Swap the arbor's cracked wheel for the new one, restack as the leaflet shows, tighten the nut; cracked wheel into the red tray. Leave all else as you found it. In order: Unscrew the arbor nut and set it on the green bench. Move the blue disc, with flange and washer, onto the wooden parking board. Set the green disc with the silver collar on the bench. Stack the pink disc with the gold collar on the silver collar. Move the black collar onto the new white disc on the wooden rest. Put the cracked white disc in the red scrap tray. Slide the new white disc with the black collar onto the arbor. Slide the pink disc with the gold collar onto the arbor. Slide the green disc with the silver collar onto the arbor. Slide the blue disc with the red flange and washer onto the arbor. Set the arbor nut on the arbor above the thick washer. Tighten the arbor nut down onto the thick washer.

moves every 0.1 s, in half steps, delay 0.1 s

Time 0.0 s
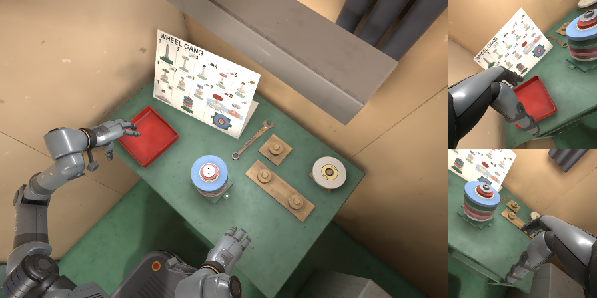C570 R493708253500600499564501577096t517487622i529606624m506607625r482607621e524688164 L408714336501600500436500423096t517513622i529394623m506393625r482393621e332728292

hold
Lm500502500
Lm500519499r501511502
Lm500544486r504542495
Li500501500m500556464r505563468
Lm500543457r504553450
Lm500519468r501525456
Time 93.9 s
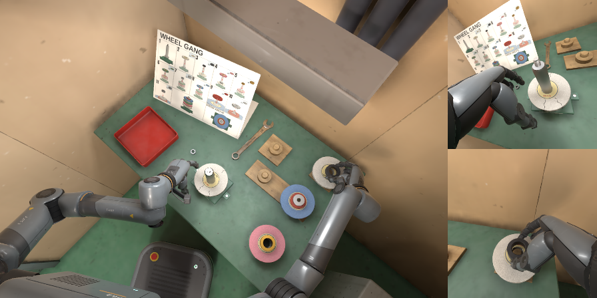C570 R594746319461585535576507565029t518513624i526573625m506545563r486542557e532697221 L463733310518598492479496402055t517503624i528405625m506457575r487460566e361709284

R497502508
R498508506
R499514502t504526495
R500516500
R498516499t502520497i498479494
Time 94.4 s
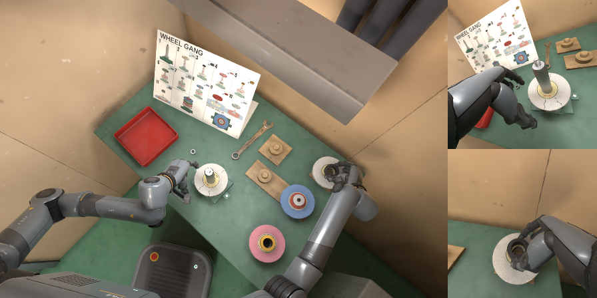C570 R594749320461585535576507565029t517513624i526573625m506545563r486542557e531697223 L463733310518598492479496402055t517503624i528405625m506457575r487460566e361709284

Rt501507500i499493499
Rt501499500i500501500
R500496500t501499500i500501500
R500494500t501499500i500502500
Rt501498500i500502500
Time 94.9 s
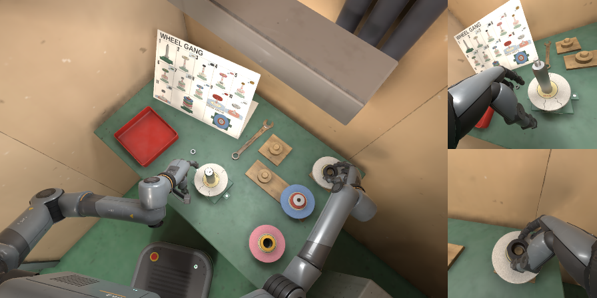C570 R594751320461585536576507565033t517511624i526575625m506545563r487542557e531698224 L463733310518598492479496402055t517503624i528405625m506457575r487460566e361709284

Rt501495500i501507500m500500502r500499501
Rt500491500i501512500m500499506r500499505
Rt499491500i501512500m500500506r500498506
Rt499496500m500500506r500498506
Rm500500506r500499505
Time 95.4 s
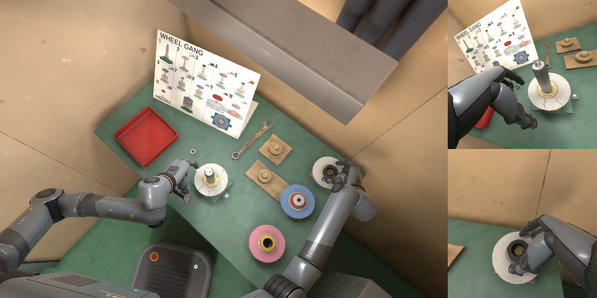C570 R594750320461585536576507565048t517502624i527588625m506545569r487541562e531698223 L463733310518598492479496402055t517503624i528405625m506457575r487460566e361709284

R496484499 L499500502
R491456498501498498500m500499503r500501502 L499502504
R471438498500492497500 L498506506
R438442495498484493500m500500501r500500501 L499508507501502498500
R411460493497480490500 L497510510t500495500i499504500
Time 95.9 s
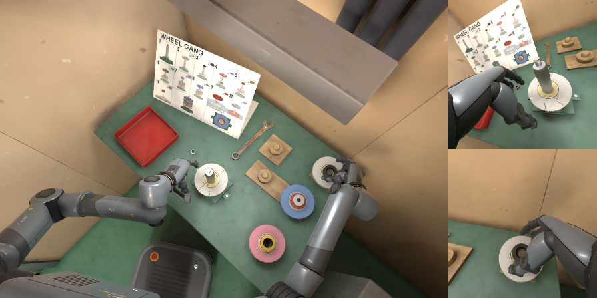C570 R589741319461586534573506568048t517502624i527590625m506544574r487540566e532698219 L463734311518598492478496402055t517503624i528405625m506457575r487460566e361709284

R397484492497476490500 L496514515500502497500
R391502493496474492500 L498516516500502497500
R390508495495474491500 L498518519
R390508495495474491500 L498518519501504498500t500494500i499506500m500500498r500499499
R390508495497472490500 L497520520500504497500t500499500i500500499m500499500r500500501
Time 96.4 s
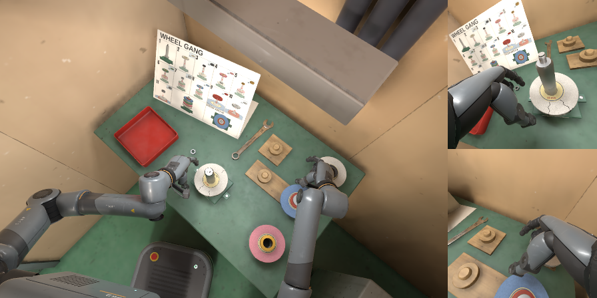C570 R561739317464591522557502582048t517502624i527590625m506544575r487540567e529702205 L462738316519598492476497403048t517498624i528409625m506457575r487460566e359709284

R388508493497472490500 L496520518500502497500t500495500i500504500m500500499r500499500
R391508493496474492500 L498518516501502498500t500503500i500498500m500500501r500500501
R391508493495474491500e497502485 L499520512501502498500
R391508493496474489500 L501522508
R391506493497474490500 L502522504
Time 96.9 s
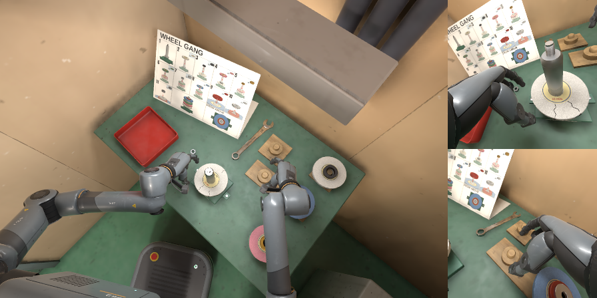C570 R531741315470595511535501594048t517502624i527590625m506544575r487540567e527705198 L462743320521597492474497404047t517497624i527411625m506456575r487460567e357709283

R391506493496474492500 L503520500
R393508494495476491500 L503518500
R395510494497476490500 L502516501
R415522494498480493500 L502514501
R450540499498490496500 L501510498
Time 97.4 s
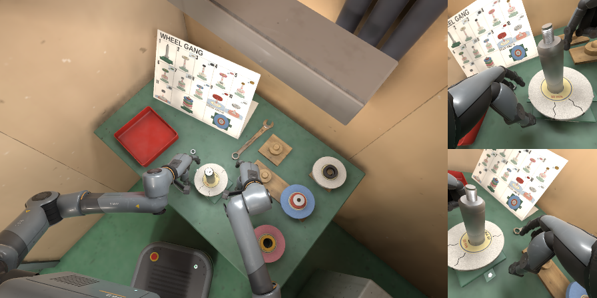C570 R503744313477597502513501599048t517502624i527590625m506544575r487540567e525707199 L463748320521597492474497404048t517497624i527410625m506456575r487460567e357710282

R479540501 L501506498
R494524501
R498510499
hold
R500500500500498500500
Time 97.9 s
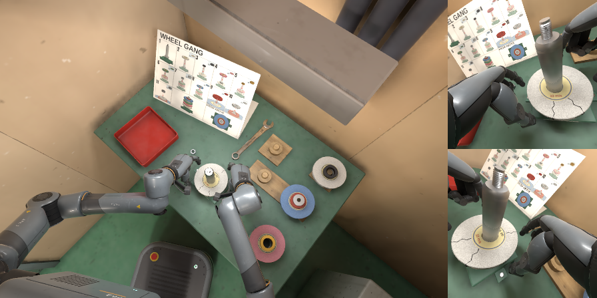C570 R498750313478598500511502599048t517502624i527590625m506544575r487540567e522710200 L463749320521597492474498404048t517497624i527410625m506456575r487460567e357711282

hold
hold
R493498499 L507498498
R484498500 L515496494
R480498502 L519496492e515496507
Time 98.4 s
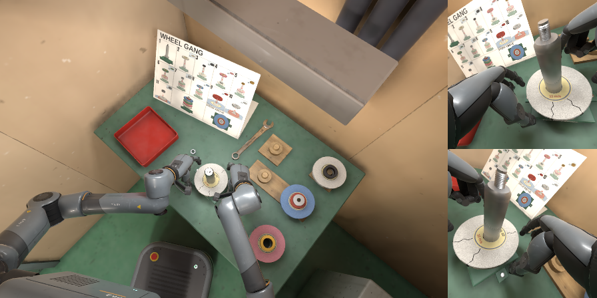C570 R497750313478598500510502599048t517502624i527590625m506544575r487540567e522710200 L464749320521597492474497404048t517497624i527410625m506456575r487460567e358711282

R479498504 L521498493
R473500505 L525498497
R471500505t500502500i500499500 L528498497t500501500
R476496501t503509500i500501499 L523494493t504495501i500504500m500500499r500500499
R482492501500500503500t506502501 L515490494t509489502i499509501m500500497r500500497
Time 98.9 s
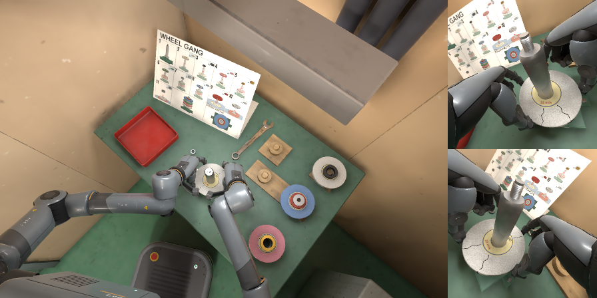C570 R493750314479598500510502599050t510501623i528591625m506544575r487540567e520712202 L469749319520598492474497403053t510502622i528408625m506456575r487460567e363710283

R484488500t507505501i499495500m500500499r500500499 L511486493t512485502i499512501
R484486500t508509502i499489501m500500497r500500497 L511484493m500500497r500500497
Rt509512502i499487501 Lt513485502i498512500m500500497r500500497
Rm500500497r500500497 Li498512500m500500497r500500497
Rm500500497r500500497
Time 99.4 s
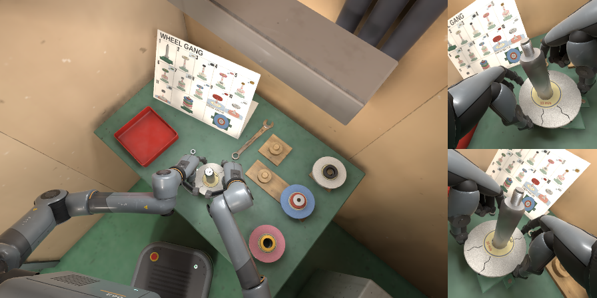C570 R492748314479598500510502599050t508501623i528592625m506544572r487540564e520712202 L469748319520598492474497404052t510501623i528409625m506456570r487460562e363710283

Rm500500497r500500497 Li498511500m500500497r500500497
R487492497 L511486493i497511500m500500497
R487468497m500500497r500500497 L512462491i497511500m500500497r500499497
R487440497 L512436491t513485501i497512500m500500497
R487418497 L512414491i497512500e514480521
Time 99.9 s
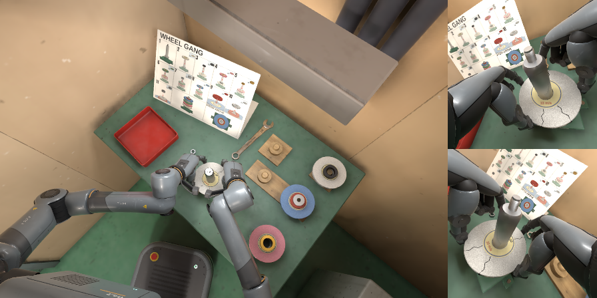C570 R493744314479598500510502599050t507501623i528592625m506544568r487540560e521711203 L469743319519598492474497404052t510501623i528409625m506456566r487459558e364709284

R487410497m500500497r500501498 L512406491i497512500m500499498r500499499e517476524
R487406497 L512402491t506486501e523474523
R487404497 L512400491
R486404499m500501498r500501499 L512400491
R483406499500500503500 L508404493
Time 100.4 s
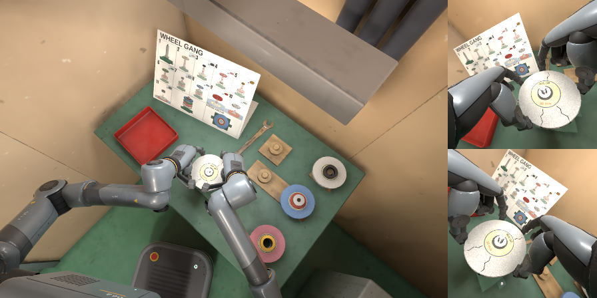C570 R492721314479598500510502599050t507501623i528592625m506544564r487541557e526707208 L469720319520598492474497403052t508501622i528409625m506455564r487458557e367704289

R470416509 L493412505500504497500
R451434523500502503500 L475430521500506497500
R432472538500504503500 L456470537500506497500
R419510545499504502500 L445508544500508497500e442500500
R416530546500506503500 L441528545500508497500
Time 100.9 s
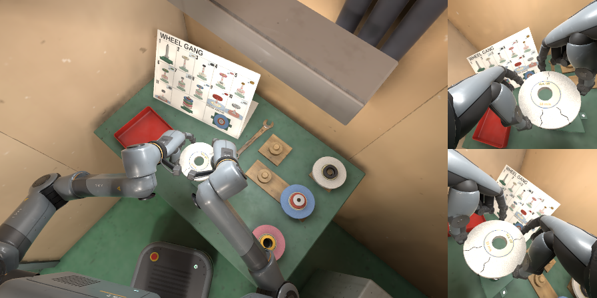C570 R484706320479598501514502599052t507500622i528591625m506545563r487542557e527703222 L461705325520598491471497404052t508501622i528409625m506455564r487458557e365699293

R419536545500506503500 L443534544500508497500
R420538544500504503500 L447536542500508497500
R423538543500506503500 L449536542501508498500
R421540542502506504500 L448536540501510498500
R420540544502506504500 L447538542500510497500
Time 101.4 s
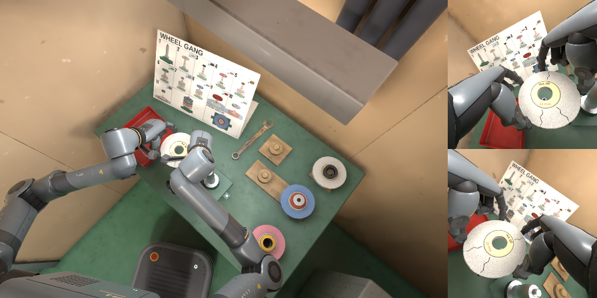C570 R466717332479598502520502598052t507499622i528590625m506545563r487542557e519706237 L443716339519598490465497406052t507501622i528409625m506455564r487458557e348701289

R419538545500506503500 L447538542500508497500
R419538545502506501500 L447536542500508497500
R419538545503506502500 L447536542500508497500
R420538544502506504500 L447538542501510496500
R420538544500506503500 L448538540501510496500
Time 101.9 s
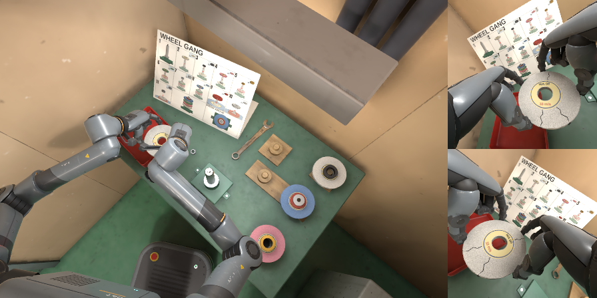C570 R449728344479598504526502596052t507499622i527590625m506545563r487542557e506709248 L426727352518598488459496409052t508501622i528409625m506455564r487458557e336700284

R419538545500506503500 L447536542501508498500
R419538545503506502500e438492543 L449536542501508498500
R420536544503506502500 L449536542501508496500
R426532539500504503500e442482538 L456532537501508496500
R434526532500504503500e457472538 L465526528501508498500
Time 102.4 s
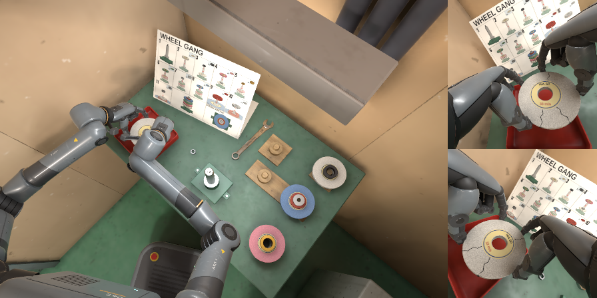C570 R431739356479598505532502595052t507499622i527590625m506545563r487542557e490708258 L409738365517598487454496411052t508501622i528409625m506455564r487458557e330699282

R455514521e476478527 L485514516
R474502510e484490513 L503504502
Re491496505 L512498494501502496500
hold
hold
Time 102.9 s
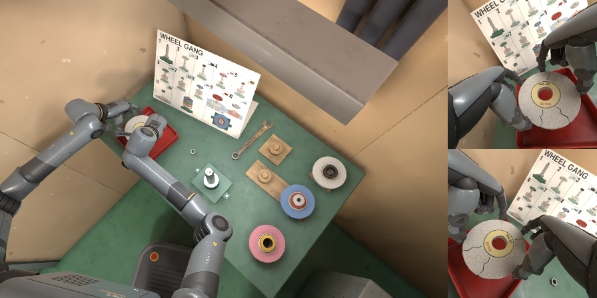C570 R426743359480598506534502594052t507499622i527590625m506545563r487542557e485704264 L403741369517598487452497412052t508501622i528409625m506455564r487458557e329697282

hold
R489518504 L517520495
R491540505500498500500 L520544498499502494500
R491558505498498499500 L520562498498500493500
R489562507 L517564498
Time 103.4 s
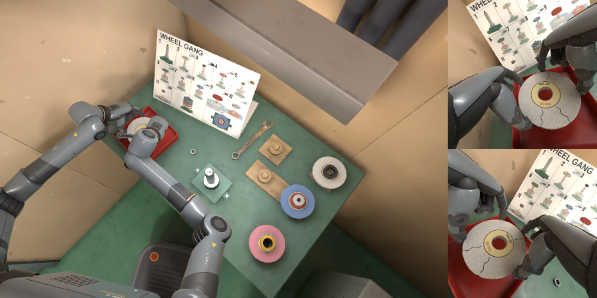C570 R426749360481598505534501594052t507499622i527590625m506545563r487542557e484705263 L404748370518597486452497412052t508501622i528409625m506455564r487458557e330699282

R486550504 L517554495
R486534502 L515536494501502496500e508508496
R486524499 L515526491
R487518500t509514502i499491501r500501500 L515520491t506490502i499509501
R491510498t508508502i500496501m500499503r500500502 L511510496t502497501i500503500
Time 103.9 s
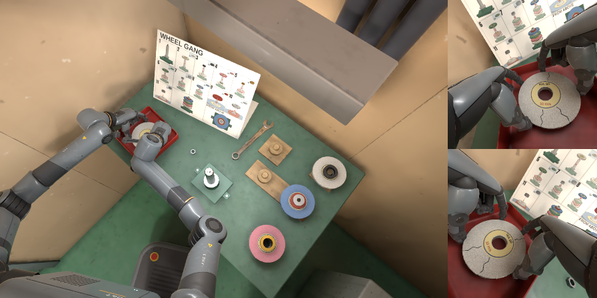C570 R426761360481598505534502594052t507499622i527590625m506545563r487542557e481707262 L404760370519597486452497412052t508501622i528409625m506455564r487458557e334702281

R497502498t507498502i501505501m500498507r500499505 L505504497t500501500i500499500
Rt506491500i501509500m500499507r500499505 Li500498500
Rt506490499i501512498m500499508r500498507 L504504498t501501500i500498500
R497498500t508491498i501509498m500500506r500499505 Lt502502500i500498500
R500498500t508494499r500499504 Lt504505501i501495500m500500502r500500502
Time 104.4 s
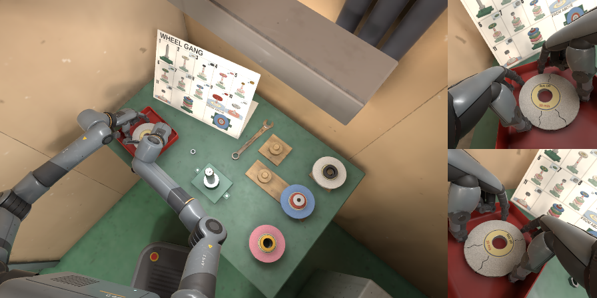C570 R426762360480598505533502594065t513490622i529601625m506543572r487540564e481707261 L404760370520597487452498412055t506503622i528407625m506455564r487458556e334702281

Rr500500502 Lt508509500i501492500m500501505r500501505
Rt504499500 Lt510509500i501492500m500500506r500503506
Rt502501500 Lt511507498m500500506r500501509
Rt501502500 Lt509504499m500500506r500500508
R500502503t500502501 Lt503499501r500499507
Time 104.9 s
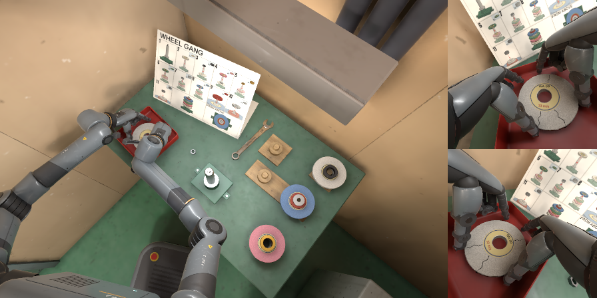C570 R426761360480598505533502594072t520485621i529604624m506543575r487540567e481707261 L405760370520597487452498412072t518515621i529398625m506456571r487461564e334702281

R500504503t499503501 Lt498496502m500500503r500499507
Rt498503501 Lr500498505
Rt498504501 Lt497497501r500498504
Rt498504501 Lt498497501r500499503
Lr500499502
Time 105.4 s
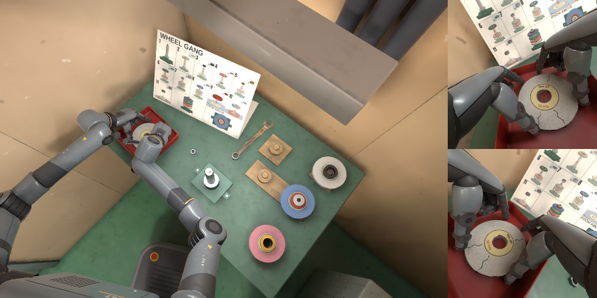C570 R426762360480598505533502594070t518487622i529604624m506543575r487540567e481707261 L405760370520597487452498412069t517513622i529399625m506456574r487459571e334702281

R500494503t499504502 L500500500i500497499r500500501
R500474503e511492506 L500482500r500500499
R502452501e515488510 L499458502r500501498
R501432498t500499500e514486511 L500434500r500500495
R500420497e513484513 L500420497t501501500r500500496
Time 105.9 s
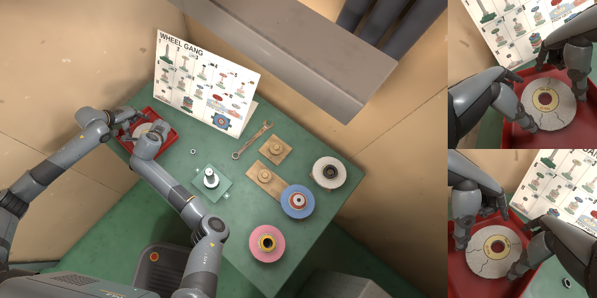C570 R426755360480598505533502594066t517491623i529604624m506543575r487540567e483706262 L405754370520597486452497412068t516511623i529397625m506456574r487460571e333701282

R498414499t500498499e510480516 L498416499r500500497
R497420500 L500424500
R500438500 L500442500
R500458500t500499500 L499458502
R500478500 L500476500
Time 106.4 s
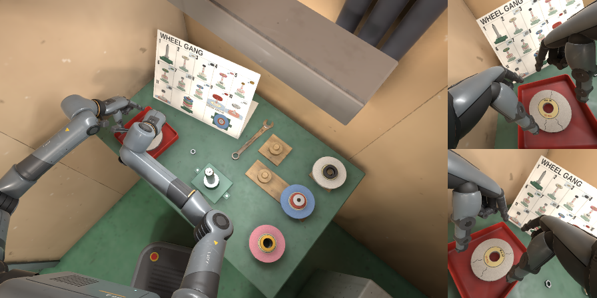C570 R426735360480598505533502594068t517490622i529604624m506543575r487540567e486702265 L404735370520597486452498412069t517511622i529397624m506456574r487460567e329695284

R500492500
L501498498
hold
R501500498
hold
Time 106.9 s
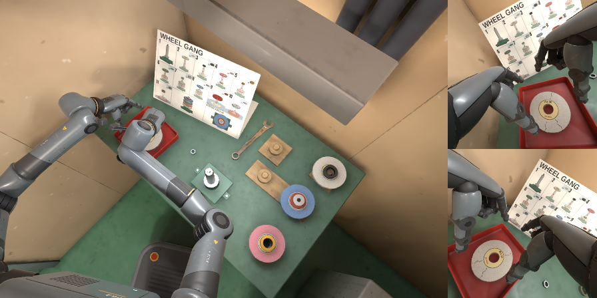C570 R426733360480598505533502594068t517489622i529604624m506543575r487540567e486701266 L404733370520597486452497412069t517512622i529397624m506456574r487460567e328694284

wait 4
R498498499
L500500500
hold
R500500500
hold
B496500499
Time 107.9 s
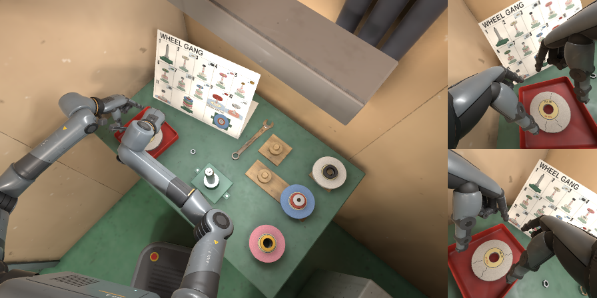C570 R426733360480598505533502594068t517489622i529604624m506543575r487540567e486701266 L404733370520597486452497412069t517512622i529397624m506456574r487460567e328694284

B487500496
B476500492
B465500488
B456501485
B448501482
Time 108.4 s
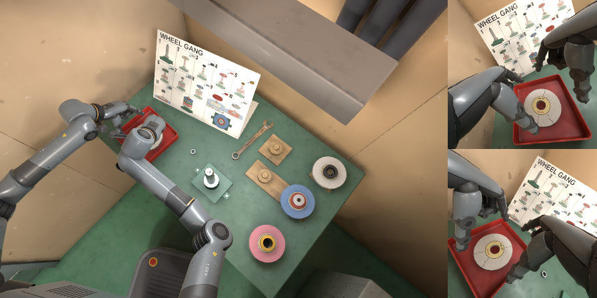C570 R427733351480598505535502594068t517489622i529604624m506543575r487540567e485701255 L406733362520597485450497413069t517512622i529397624m506456574r487460567e328694277

B441501480
B437501480
R500498497 L500498497 B434501478
B433501478
B433502478
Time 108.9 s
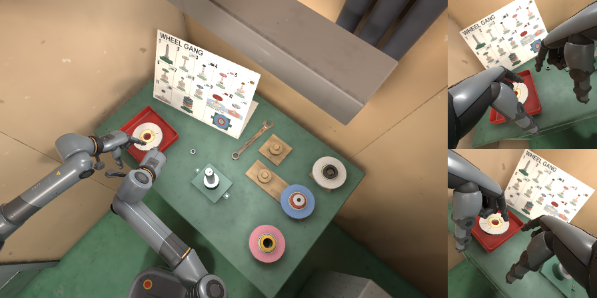C570 R430733318481598507542502591068t517489622i529604624m506543575r487540567e481701219 L410733330519597484444497417069t517512622i529397624m506456574r487460567e326694252

B436502478
B441501481
B447501485
R498502503 B455501486
B464501488
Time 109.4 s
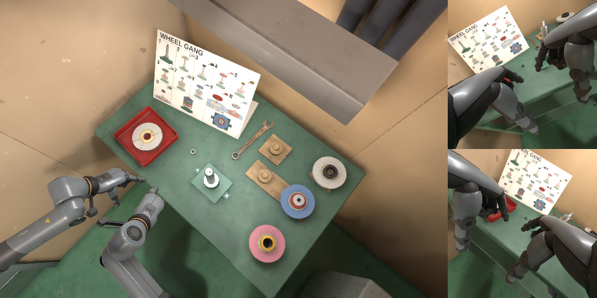C570 R431732284481598509549502587068t517489622i529604624m506543575r487540567e473701182 L411732298517597483438498422069t517512622i529397624m506456574r487460567e322694226

B475500493
B485500497
B496500497
B503500489
B509500476
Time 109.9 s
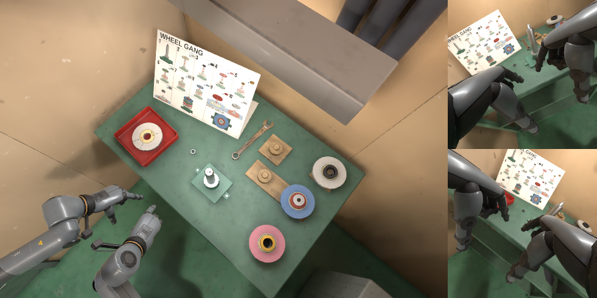C570 R430732272482598509551502586068t517489622i529604624m506543575r487540567e470701168 L411732286517597483435498424069t517512622i529397624m506456574r487460567e320694217

R506502502 B513500461
L506500499 B518499448
R507500498 L506500499 B521499438
B524499432
R503502500 L504502501 B525498428
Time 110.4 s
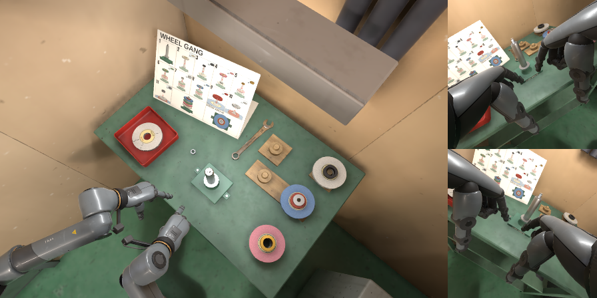C570 R456733271483598511563502577068t517489622i529604624m506543575r487540567e480701162 L439732288514597480425498434069t517512622i529397624m506456574r487460567e339694233

B526498423
B527498423
B526498427
B524498432
B521499440
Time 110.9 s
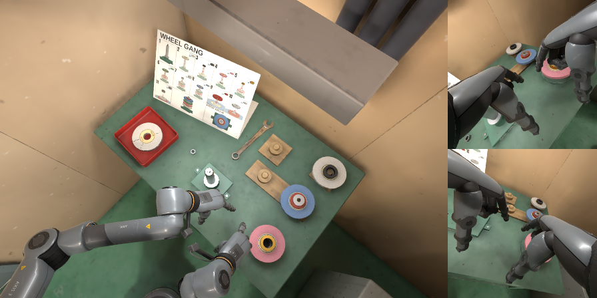C570 R503733258487598516582502557068t517489622i529604624m506543575r487540567e496701147 L491733279508597477410497457069t517512622i529397624m506456574r487460567e379694254

B518499451
L496498499 B514499463
R496498502 L494498501 B509499475
R496498502 B504500489
R493496502 L493498502 B505500501
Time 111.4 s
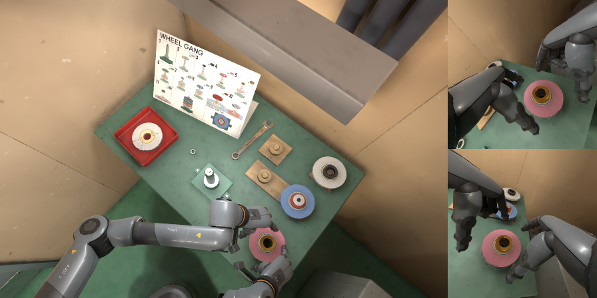C570 R529733244489598518591502542068t517489622i529604624m506543575r487540567e503701136 L522733266504597476404497474069t517512622i529397624m506456574r487460567e407694261

B512500509
B523500514
B534500519
R509508505 L509506505 B543501525
L505504504 B551501530
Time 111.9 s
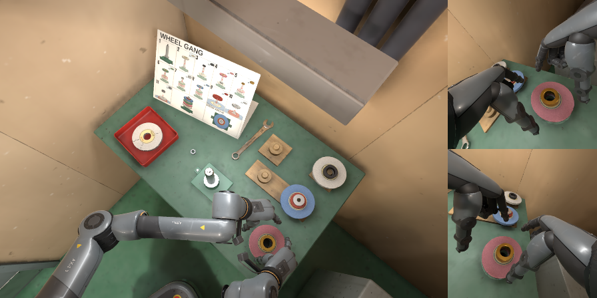C570 R533732252489598518589502545068t517489622i529604624m506543575r487540567e511701144 L524732275505597476404498471069t517512622i529397624m506456574r487460567e411694266

L498500503 B557501532
R498500503 B560502532
B562502535
B562502534
B560502532
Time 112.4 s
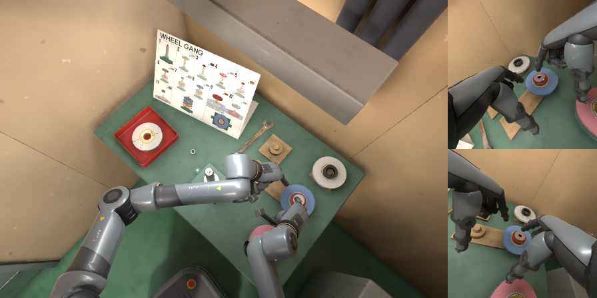C570 R544733285487598516583502555068t517489622i529604624m506543575r487540567e535701174 L533733306508597477409497459069t517512622i529397624m506456574r487460567e421694283

B556502531
B551501527
B544501523
B534501519
B524501514
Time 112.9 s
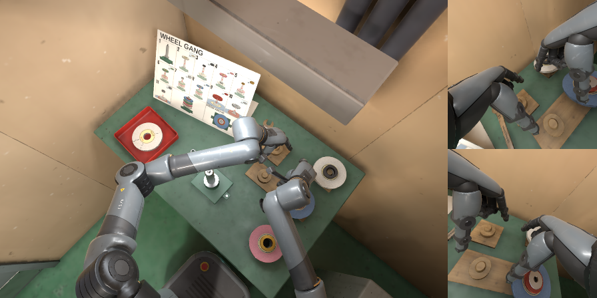C570 R552733316485598514577502564068t517489622i529604624m506543575r487540567e555701204 L539733336510597477414497450069t517512622i529397624m506456574r487460567e429694301

R497496495 L497496495 B514500505
hold
R499496494
hold
hold
